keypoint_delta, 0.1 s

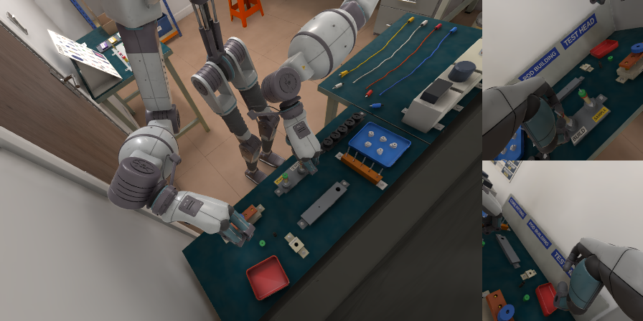R -135 505 110, 30 92 -27, 86 -38 -34, 14, tips 24 34 133, 26 83 135, 8 54 93. L 51 619 340, 6 100 -4, -44 6 90, 2, tips 24 -41 132, 27 -71 135, 9 -56 79. Camera 1470, -21 83 51, 97 24 0

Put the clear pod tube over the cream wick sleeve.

R500500499497503502504499499t500499500i500501500m500500501 L500511500502500496498500504t502486494i502511495m500500500
